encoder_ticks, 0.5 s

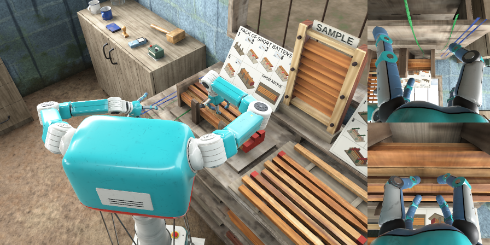R joints 64 47 -58 91 61 -95 49, 542 -268 948, 20 -19 -96, 98 6 19, 49, tips 0 -31 122, 31 0 122, 0 31 122, -31 0 122. L joints 53 51 -67 115 35 -44 -2, 496 95 933, 56 -53 -64, 16 82 -54, 100, tips 0 57 123, 90 0 114, 0 -57 123, -90 0 114. Torso joints 481. Base. Camera -686 -356 2093, 69 16 -71, 16 -98 -6
2780,2586,1393,3081,2747,966,2607,49,0,-31,122,31,0,122,0,31,122,-31,0,122,2652,2633,1291,3361,2448,1545,2029,100,0,57,123,90,0,114,0,-57,123,-90,0,114,481,0,0,2048

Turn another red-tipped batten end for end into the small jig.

2783,2589,1397,3047,2751,978,2574,48,0,-30,123,30,0,122,0,31,123,-31,0,122,2652,2632,1291,3360,2448,1545,2029,100,0,56,123,94,0,110,0,-56,123,-93,0,111,481,0,0,2048
